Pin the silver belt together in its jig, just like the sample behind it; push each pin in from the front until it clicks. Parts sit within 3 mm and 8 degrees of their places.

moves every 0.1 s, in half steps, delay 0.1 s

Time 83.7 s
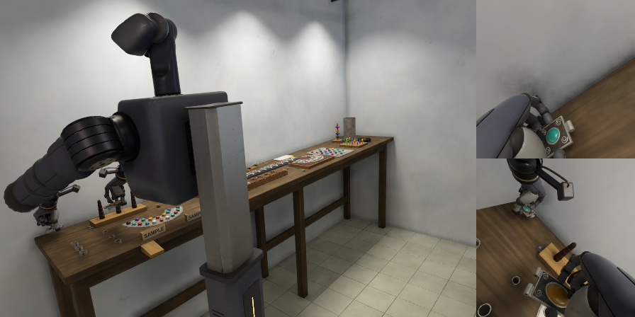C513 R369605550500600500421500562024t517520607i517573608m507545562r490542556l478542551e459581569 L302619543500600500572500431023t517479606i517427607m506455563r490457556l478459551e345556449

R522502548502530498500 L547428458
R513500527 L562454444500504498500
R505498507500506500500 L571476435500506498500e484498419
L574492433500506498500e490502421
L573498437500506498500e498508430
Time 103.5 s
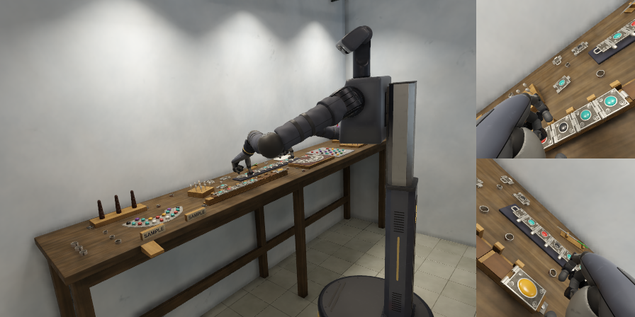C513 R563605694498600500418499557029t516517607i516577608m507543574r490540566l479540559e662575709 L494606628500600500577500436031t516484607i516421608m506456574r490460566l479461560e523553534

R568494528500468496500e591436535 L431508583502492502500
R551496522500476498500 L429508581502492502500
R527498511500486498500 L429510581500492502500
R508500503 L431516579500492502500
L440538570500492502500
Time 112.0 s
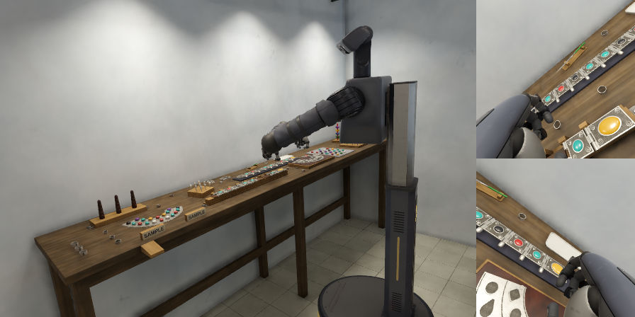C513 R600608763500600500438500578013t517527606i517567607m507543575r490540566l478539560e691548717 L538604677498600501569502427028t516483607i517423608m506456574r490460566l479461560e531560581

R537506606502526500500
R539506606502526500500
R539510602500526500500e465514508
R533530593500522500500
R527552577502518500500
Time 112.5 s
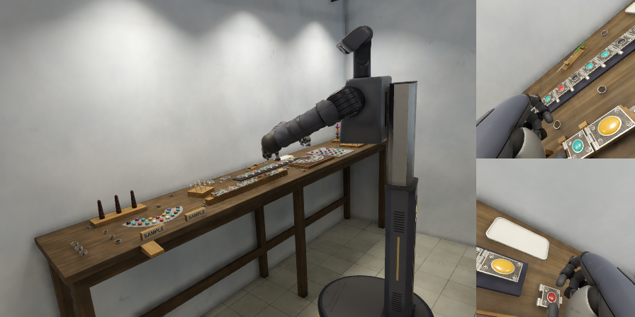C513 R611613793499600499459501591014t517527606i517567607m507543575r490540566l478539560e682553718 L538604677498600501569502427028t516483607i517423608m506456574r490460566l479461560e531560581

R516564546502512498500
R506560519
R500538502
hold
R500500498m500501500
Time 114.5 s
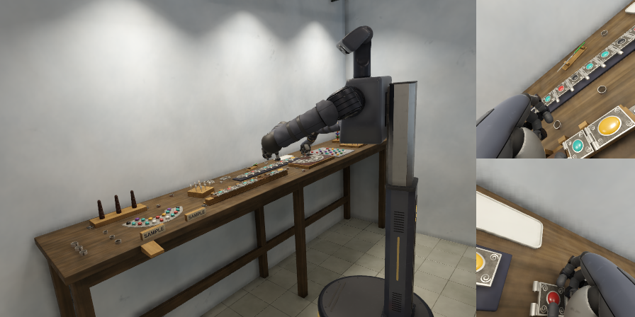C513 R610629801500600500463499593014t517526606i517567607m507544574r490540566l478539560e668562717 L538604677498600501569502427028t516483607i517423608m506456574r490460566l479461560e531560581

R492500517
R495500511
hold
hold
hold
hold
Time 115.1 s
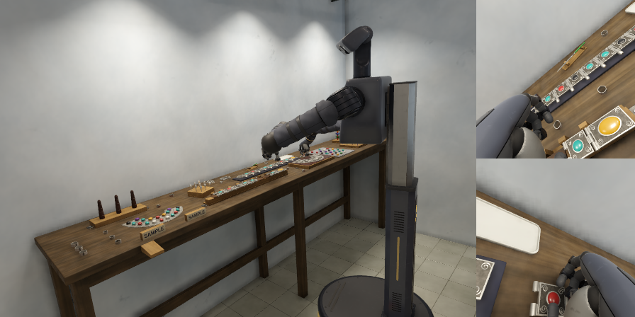C513 R609629803500600501463499593015t517526606i517567607m507544574r490540566l478539560e664562717 L538604677498600501569502427028t516483607i517423608m506456574r490460566l479461560e531560581

R500492500t500500501
R500482500t499495501i499505500 L498500496
R502472500500492500500t498489502i499511500 L491500475
R502470498500482500500i499510500 L484500448
R502478498500472500500t499495500 L475500424500498498500
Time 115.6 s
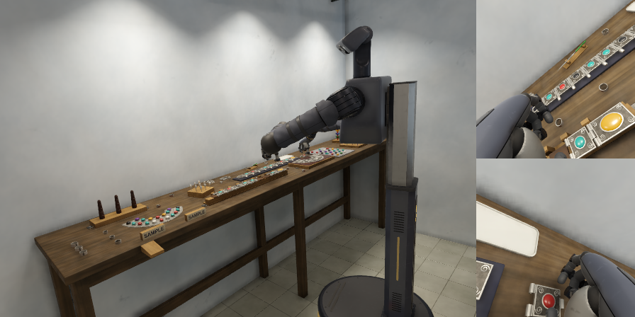C513 R610625804500600501457499590029t516517608i516577608m507544575r490540566l478539560e667560718 L536604671498600501569502427028t516483607i517423608m506456574r490460566l479461560e529561575

R500490496500464500500 L471500413e474496415
R500496498500462500500 L469500407e475490406
R500500498500466500500 L468500405500498500500e482490403
R500500498500478502500 L468500405e488488401
L468500405500498498500
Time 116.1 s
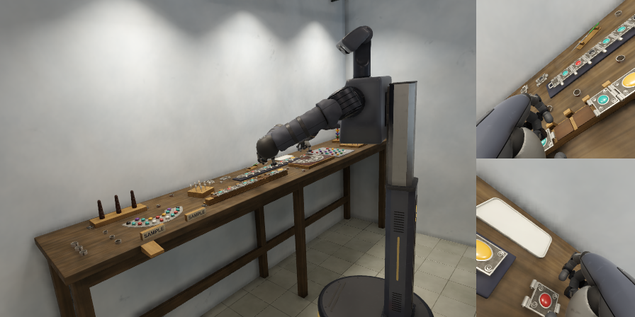C513 R609623803499600501433499574030t515516607i516578607m507544575r490540566l478539560e666559719 L528604647498600501570502429028t516483607i517423608m506456574r490460566l479461560e524559550

L468500405
L468500405
L468502405498498498500
L468500405e515462404
L471500407
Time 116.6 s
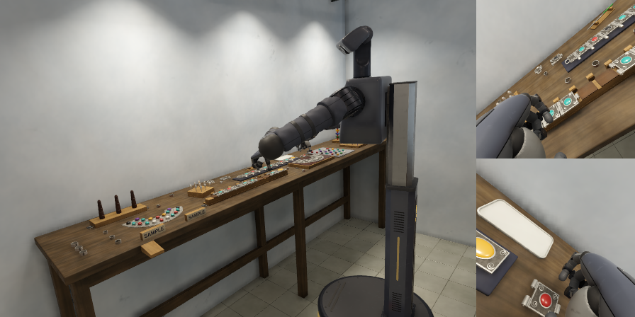C513 R610623803499600501432499573030t515516607i516578607m507544575r490540566l478539560e666559719 L519604618500600500571501430028t516483607i517423608m506456574r490460566l479461560e526552523

L471500413
L477500426
L481500444
L488500471500498498500
L497500492
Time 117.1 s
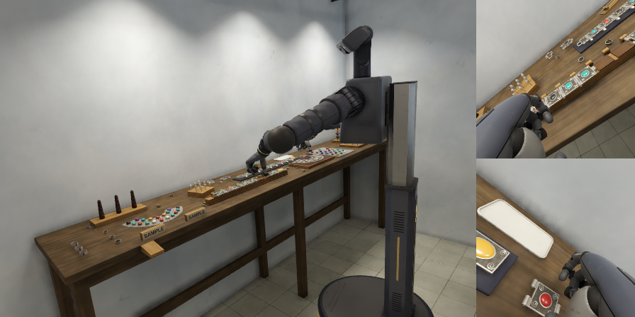C513 R610623803499600501432499573030t515516607i516578607m507544575r490540566l478539560e666559719 L514604604500600500571500430028t516483607i517423608m506456574r490460566l479461560e532544506

L498500500
hold
hold
hold
hold
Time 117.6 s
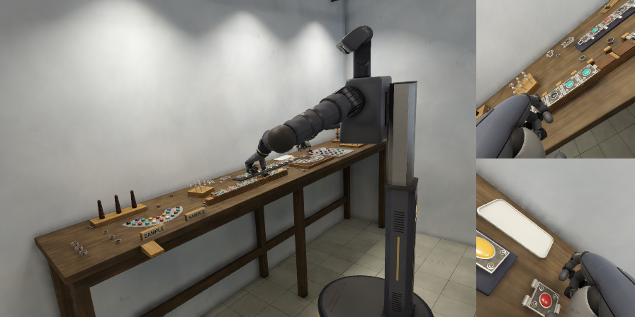C513 R610623803499600501432499574030t515516607i516578607m507544575r490540566l478539560e666559719 L514604604500600500571500430028t516483607i517423608m506456574r490460566l479461560e532544506

R502498498
R502498498500500498500
hold
R498500500
hold
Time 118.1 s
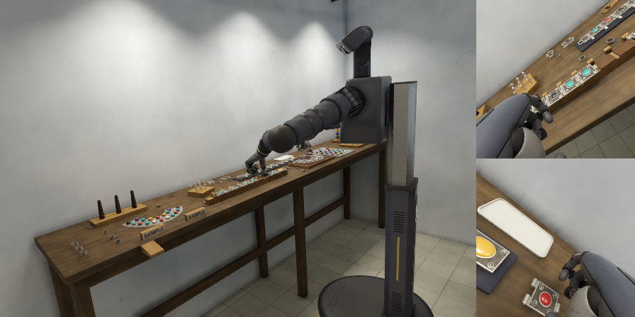C513 R610623802500600501432500574030t515516607i516578607m507544575r490540566l478539560e666559719 L514604604500600500572500430028t516483607i517423608m506456574r490460566l479461560e532544506

R500510500
R500526500
R500534500498498500500
R500532500
R500524500
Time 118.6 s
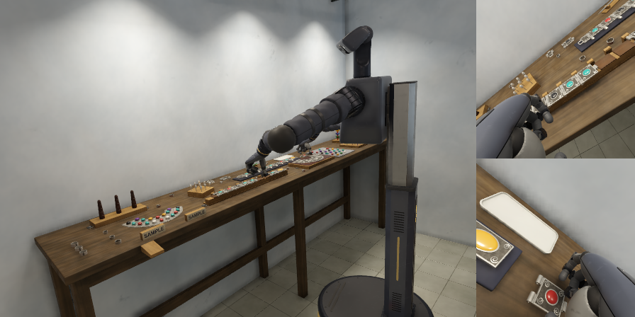C513 R610630802500600499431500573030t515516607i516578607m507544575r490540566l478539560e662561718 L514604604500600500572500430028t516483607i517423608m506456574r490460566l479461560e532544506

R500516500
R500510498t501504499i500495500
R500504498
Rt501506499i500495500
Ri501495500
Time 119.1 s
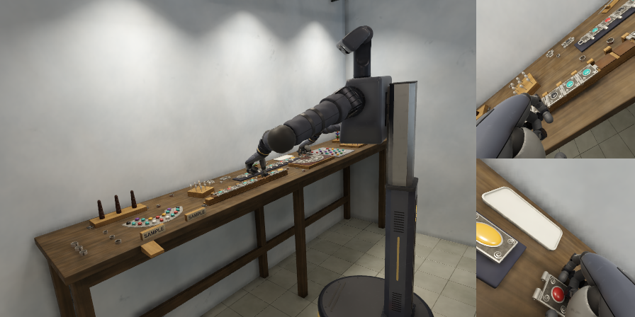C513 R609632802500600500432500573025t516520607i516574607m507544575r490540566l478539560e660562718 L514604604500600500571500430028t516483607i517423608m506456574r490460566l479461560e532544506

R500502500t500500499i500499500
Rt500502499i500497499m500500498r500500498l501500498
R500502498500500500500t501505499i501494498m500500497r500500497
Rm500500497r500500497l501501497
Rt501506499m500500497r500500497
Rt500506499m500500497r500500497l501501498
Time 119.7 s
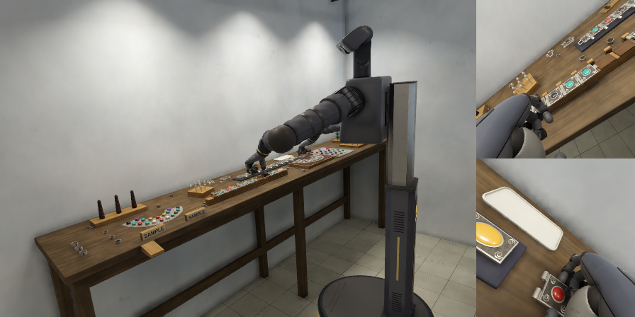C513 R609632802500600500432500573023t517520606i517573607m507544570r490540562l479540556e660562717 L514604604500600500572500430028t516483607i517423608m506456574r490460566l479461560e532544506

Ri501494499m500500497r500500497l500500498
Rt500506499m500500497r500500497l500500498
hold
R500502502m500500497r500501497l500501498
hold
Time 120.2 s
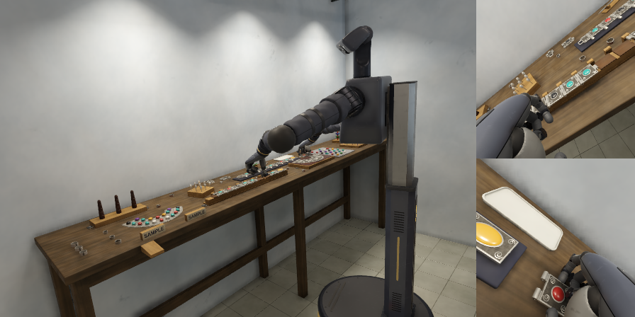C513 R609632802500600500432500573023t516521606i517573607m507544566r490540559l479540553e660562718 L514604604500600500572500430028t516483607i517423608m506456574r490460566l479461560e532544506

Rm500500497l500501498
hold
Rm500501498r500501499l500501499
R500496500
R500472500
R498442498r500501499
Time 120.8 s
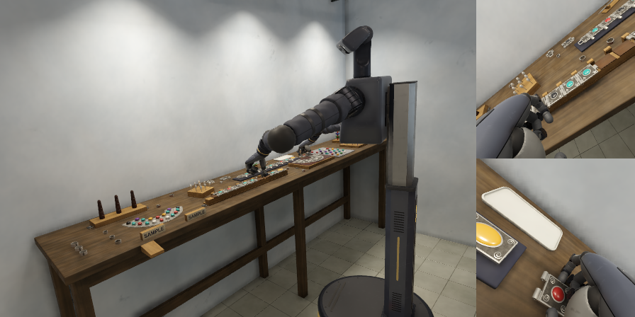C513 R609630802500600500432500573024t516521606i517573607m507545563r490542556l478542551e662561718 L514604604500600500572500430028t516483607i517423608m506456574r490460566l479461560e532545506

R492416487
R482408470e563464508
R467424446
R454454421
R445480408
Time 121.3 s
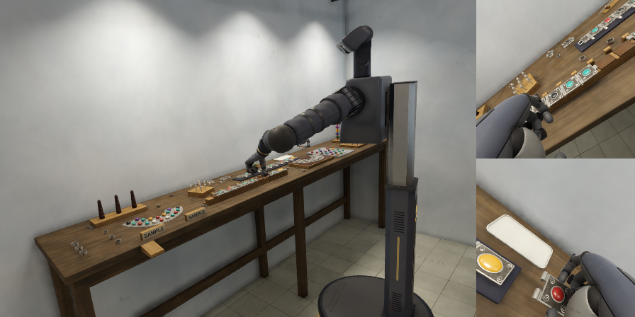C513 R604611794500600500432500573024t516521606i517573607m507545563r490543556l478542551e677554719 L514604604500600500572500430028t516483607i517423608m506456574r490460566l479461560e532544506

R442492406 L500500500
R442498406
R442498406
R442500404
R442500404
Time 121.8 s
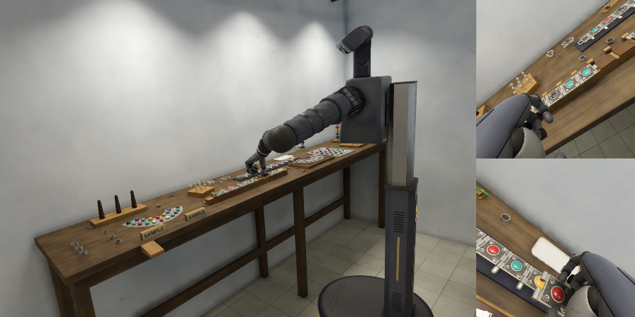C513 R589610769500600500432500573024t516521606i517573607m507545563r490543556l478542551e679557717 L514604604500600500572500430028t516483607i517423608m506456574r490460566l479461560e532544506

R442500406
R442498406
R442498406
R442500406
R442500406e450530488
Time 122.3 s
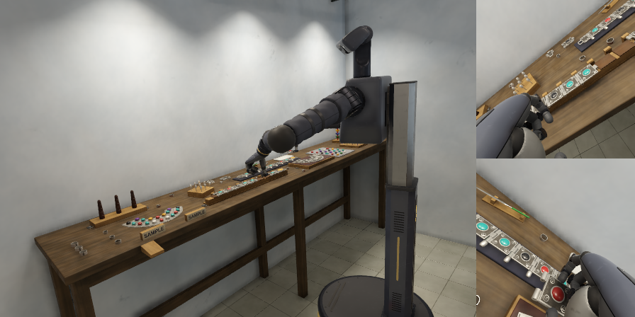C513 R574610743500600500432500573024t516521606i517573607m507545563r490543556l478542551e670566714 L514604604500600500572500430028t516483607i517423608m506456574r490460566l479461560e532544506

R444500406
R444498406500498500500
R444500404
R442500406
R442500406
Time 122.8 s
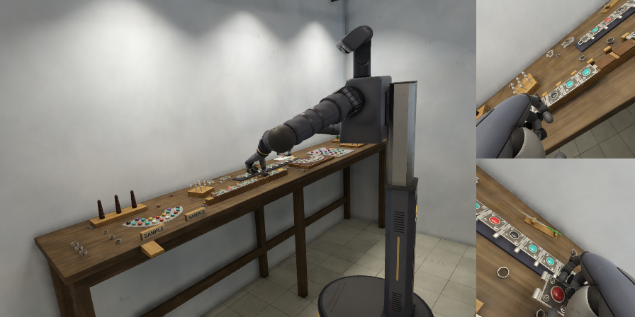C513 R557610715500600500431500573024t516521606i517573607m507545563r490543556l478542551e653575708 L514604604500600500572500430028t516483607i517423608m506456574r490460566l479461560e532544506

R442498406e428524468
R442498406e425520465
R444500406e425518459
R444500406e426516453
R444498406e425512449
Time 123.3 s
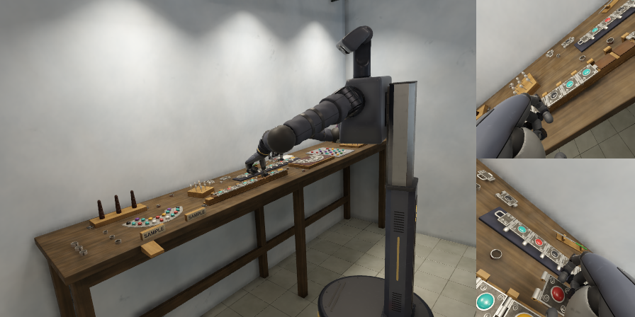C513 R541610690500600500431500573024t516521606i517573607m507545563r490543556l478542551e633580698 L514604604500600500571500430028t516483607i517423608m506456574r490460566l479461560e532545506

R444502406e429508446
R447512412
R454526423
R472542449
R487548475
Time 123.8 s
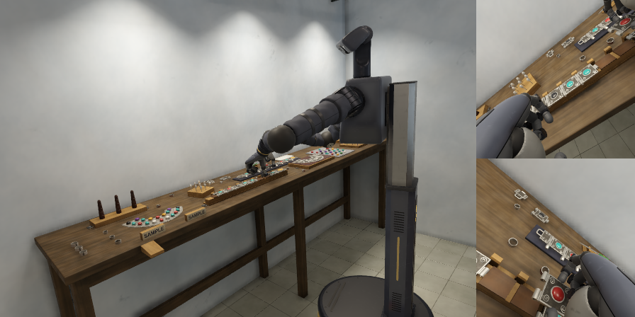C513 R529615668500600500431500572024t516521606i517573607m507545563r490543556l478542551e618583684 L514604604500600500572500430028t516483607i517423608m506456574r490460566l479461560e532544506

R497532494
hold
hold
R500500500
R500502500
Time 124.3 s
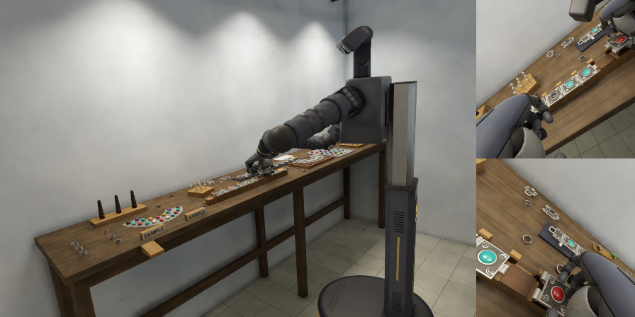C513 R528619668500600500431500572024t516521606i517573607m507545563r490543556l478542551e619584682 L514604604500600500571500430028t516483607i517423608m506456574r490460566l479461560e532544506

R502508500498500502500
R504514502497500504500
R504514502
R502512502
R500510500
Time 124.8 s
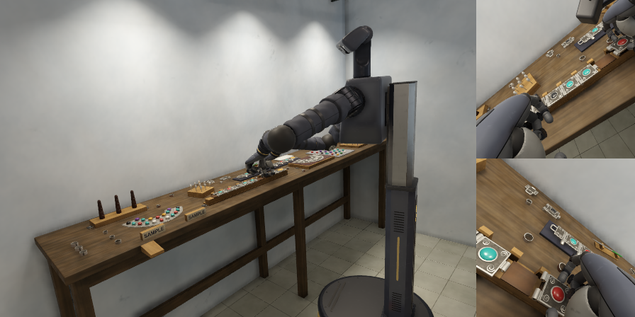C513 R529622668498600498431500572024t516521606i517573607m507545563r490543556l478542551e621585682 L514604604500600500572500430028t516483607i517423608m506456574r490460566l479461560e532544506

R500510500
R500508500
R500506500
R500504500
hold
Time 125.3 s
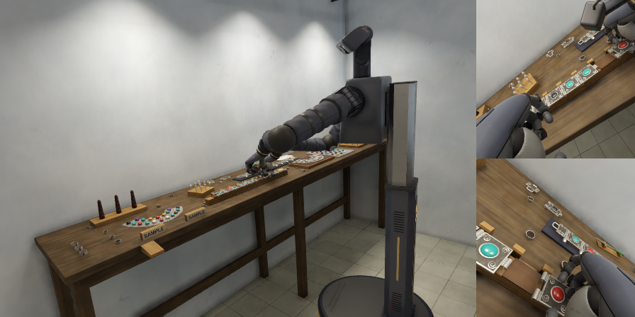C513 R528624668498600498431500572024t516521606i517573607m507545563r490543556l478542551e621586682 L514604604500600500572500430028t516483607i517423608m506456574r490460566l479461560e532544506

hold
Rt501505499i500495499
Rt500502500i500498500
Rt500499500i500501500
Rt499498500i500502500
Rt498497500i500503500
hold
R500498500t500498500
R502486500t501499500m500499505r500500503l501498502
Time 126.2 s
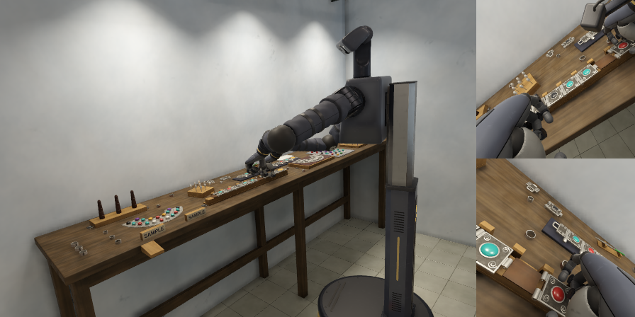C513 R529624668498600498431500572029t515517607i517576608m507545563r490543556l478542551e621586682 L514604604500600500572500430028t516483607i517423608m506456574r490460566l479461560e532544506

R500474500m500499506r500499504l500499503
R500470500m500500506r500498507l500498505e493490511
R500474500m500500506r500499504e493490509
R500484500m500499505r500500504l500500502e497494504
Rr500500502l501500502
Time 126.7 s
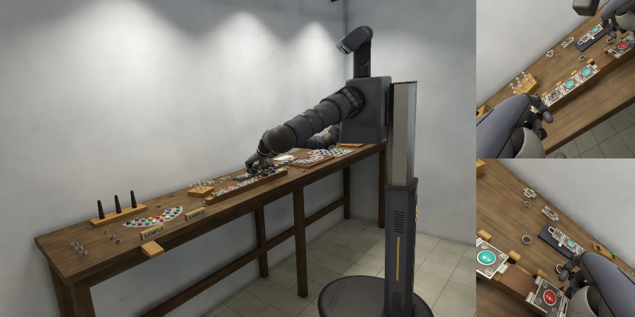C513 R529618668498600498431500572029t516517607i517577608m507543573r490541563l478540557e620584683 L514604604500600500571500430028t516483607i517423608m506456574r490460566l479461560e532544506

Rm500500502r500500502
Rr500500502l500500502
Rl500500502
R500490500r500499501e500490500 L500490500e498488500
R500474500e500474500 L500474500e498472500
R500458500e500460502 L502458500e500460500
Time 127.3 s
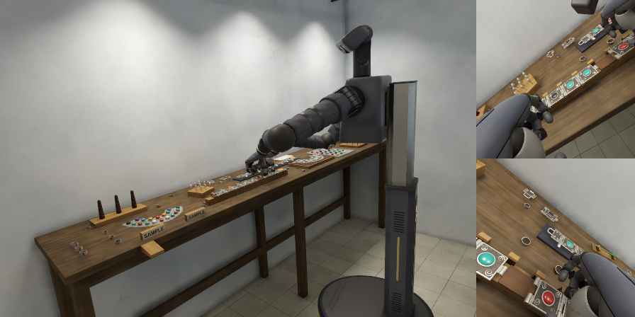C513 R528614668498600498431500572029t516517607i517577608m507544574r490540566l478539560e620582683 L514600604500600500572500430028t516483607i517423608m506456574r490460566l479461560e532542506

R502450500e500456502 L502450500e500456500
R502450500e500456500 L502450500e500454500
R500458500e500458500 L500458500e500456500
R500472500e502462500 L500472500e500462502
R500488500e502480500 L500488500
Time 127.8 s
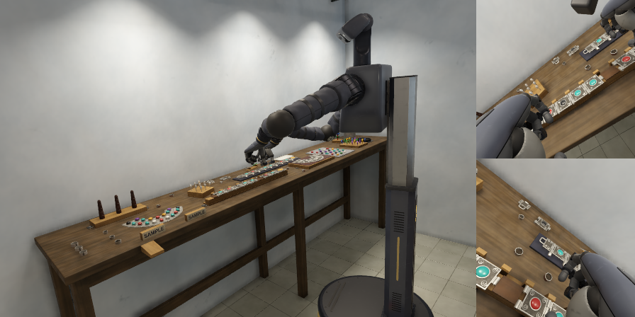C513 R529603668498600498431500572029t516517607i517577608m507544574r490540566l479539560e620570684 L514589604500600500572500430028t516483607i517423608m506456574r490460566l479461560e532530506

hold
hold
hold
hold
hold
B500500506
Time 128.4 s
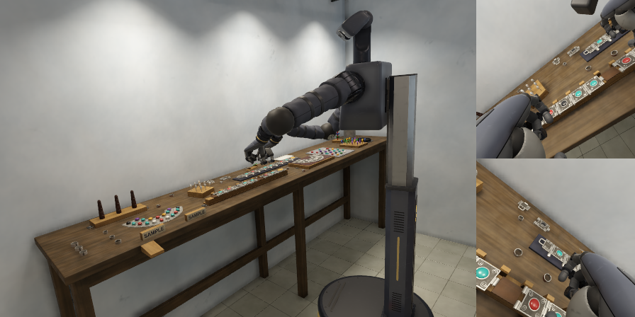C513 R529604668498600498431500572029t516517607i517577608m507544574r490540566l479539560e620570683 L514589604500600500572500430028t516483607i517423608m506456574r490460566l479461560e532529506

B500500516
B500500527
L500500496 B500500537
R500498496 B500500546
B500500555
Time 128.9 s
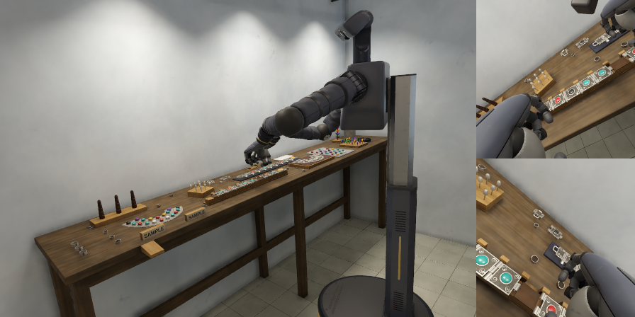C513 R521604655498600498424500565029t516517607i517577608m507544574r490540566l479539560e610570680 L513589589500600500579500438028t516483607i517423608m506456574r490460566l479461560e542529494

R500500498 B500500562
L500498498 B500500568
R500500498 B500500573
R500498498 B500500577
L502500500 B500500580
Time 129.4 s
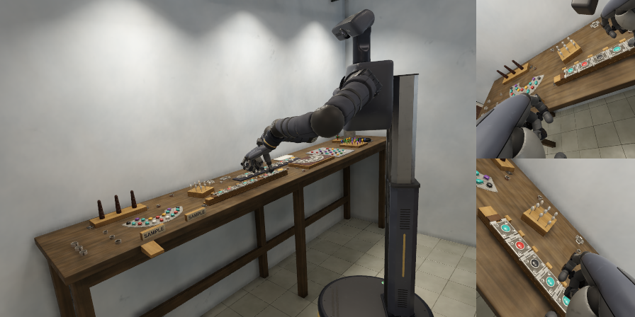C513 R506604616499600498408500540029t516517607i517577608m507544574r490540566l479539560e587569668 L518589552500600500593500463028t516483607i517423608m506456574r490460566l479461560e569529471

B500500581
B500500580
B500500578
B500500575
B500500570
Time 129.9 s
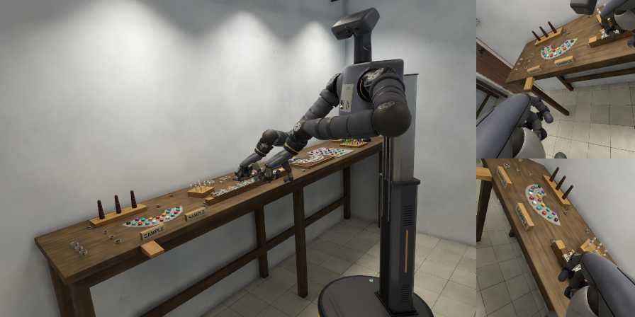C513 R504604575499600498401500512029t516517607i517577608m507544574r490540566l479539560e566569648 L534589517500600501600500492028t516483607i517423608m506456574r490460566l479461560e607529454

B500500563
R500500502 B500500556
B500500549
B500500540
L498500502 B500500529
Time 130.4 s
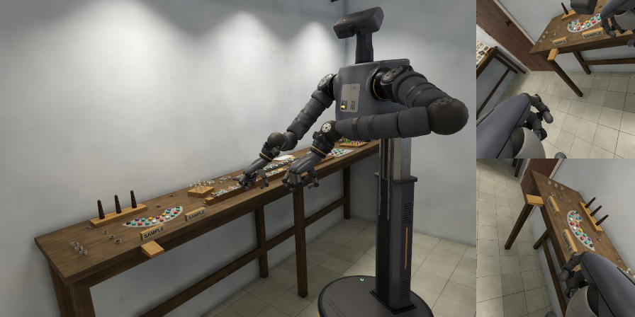C513 R509604551500600497400500494029t516517607i517577608m507544574r490540566l479539560e555569631 L548589499500600501600500509028t516483607i517423608m506456574r490460566l479461560e635529449

R498500504 B500500519
R498500504 B500500509
R498500504 L498498504 B506500502
B518500499
B532500499
